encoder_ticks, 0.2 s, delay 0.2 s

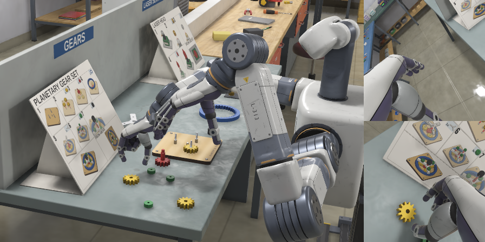R joints 94 8 -88 89 -122 87 -98, 576 77 70, -1 0 -100, 100 0 -1, 31, tips 15 15 124, 15 79 125, 6 44 74, -10 40 66, -22 39 60. L joints 154 87 -89 108 100 -116 23, 322 458 338, 0 0 -100, -100 0 0, 96, tips 15 12 123, 21 -106 124, 4 -106 125, -13 -107 122, -28 -104 102. Torso joints 574. Camera 42 1581 828, 24 -90 -37, -96 -27 5
3119,2138,1049,3066,662,3041,928,31,15,15,124,15,79,125,6,44,74,-10,40,66,-22,39,60,3797,3042,1033,3271,3187,730,2304,96,15,12,123,21,-106,124,4,-106,125,-13,-107,122,-28,-104,102,574

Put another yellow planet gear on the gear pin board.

3109,2118,1039,3040,647,3026,930,31,15,15,124,15,79,125,6,44,74,-10,40,66,-22,40,59,3797,3043,1033,3271,3187,731,2304,96,15,12,123,21,-106,124,4,-106,125,-13,-107,122,-28,-104,102,574
